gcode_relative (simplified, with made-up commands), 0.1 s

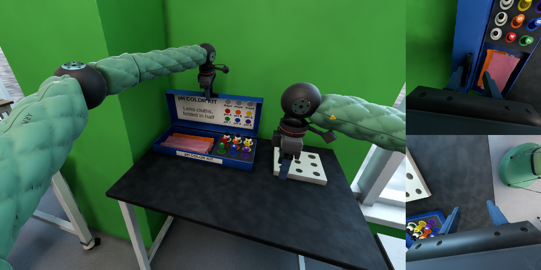R 614 -199 1021, 0 0 -100, -97 24 0, 60. L 1078 41 1087, 32 -8 -95, -92 23 -33, 45. Base. Camera 156 4 1388, 86 7 -50, 8 -100 0

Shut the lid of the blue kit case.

T2 G91 G1 X-0.6 Y0.0 Z0.4 A0.1 B-1.0 C-0.1 S39.5
